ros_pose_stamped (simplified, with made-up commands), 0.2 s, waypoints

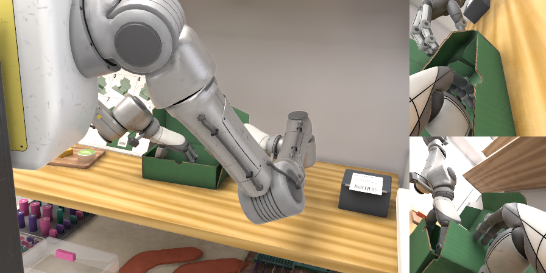R 635 -291 96, 34 68 -65, 29 58 76, 60, tips 12 13 134, 25 89 135, 6 89 135, -11 89 131. L 639 -149 21, 28 -2 -96, -25 96 -9, 59, tips 13 -15 133, 25 -89 136, 7 -91 136, -11 -91 132. Base. Camera -566 -444 540, 93 16 -31, 18 -98 3
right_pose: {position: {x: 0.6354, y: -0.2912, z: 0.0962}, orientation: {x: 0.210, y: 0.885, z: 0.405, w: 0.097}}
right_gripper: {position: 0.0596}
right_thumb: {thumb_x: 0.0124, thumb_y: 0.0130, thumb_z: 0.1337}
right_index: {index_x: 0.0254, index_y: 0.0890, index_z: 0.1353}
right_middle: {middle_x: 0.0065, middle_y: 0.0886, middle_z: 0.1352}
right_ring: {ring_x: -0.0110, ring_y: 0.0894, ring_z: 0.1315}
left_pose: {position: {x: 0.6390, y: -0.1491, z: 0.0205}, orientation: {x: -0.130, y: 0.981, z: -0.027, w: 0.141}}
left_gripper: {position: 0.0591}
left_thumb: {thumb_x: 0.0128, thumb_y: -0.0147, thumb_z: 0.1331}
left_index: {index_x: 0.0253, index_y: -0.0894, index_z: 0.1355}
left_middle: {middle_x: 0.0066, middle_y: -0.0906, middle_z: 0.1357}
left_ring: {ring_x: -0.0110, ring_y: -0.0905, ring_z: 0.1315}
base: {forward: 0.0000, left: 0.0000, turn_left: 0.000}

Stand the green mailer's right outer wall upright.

right_pose: {position: {x: 0.6374, y: -0.2870, z: 0.0941}, orientation: {x: 0.211, y: 0.885, z: 0.405, w: 0.096}}
right_gripper: {position: 0.0594}
right_thumb: {thumb_x: 0.0128, thumb_y: 0.0136, thumb_z: 0.1335}
right_index: {index_x: 0.0245, index_y: 0.0883, index_z: 0.1353}
right_middle: {middle_x: 0.0065, middle_y: 0.0890, middle_z: 0.1353}
right_ring: {ring_x: -0.0110, ring_y: 0.0892, ring_z: 0.1315}
left_pose: {position: {x: 0.6391, y: -0.1481, z: 0.0056}, orientation: {x: -0.127, y: 0.982, z: -0.039, w: 0.136}}
left_gripper: {position: 0.0134}
left_thumb: {thumb_x: 0.0158, thumb_y: -0.0507, thumb_z: 0.1251}
left_index: {index_x: 0.0233, index_y: -0.0684, index_z: 0.1325}
left_middle: {middle_x: 0.0066, middle_y: -0.0776, middle_z: 0.1327}
left_ring: {ring_x: -0.0111, ring_y: -0.0881, ring_z: 0.1315}
base: {forward: -0.0001, left: 0.0002, turn_left: 0.001}
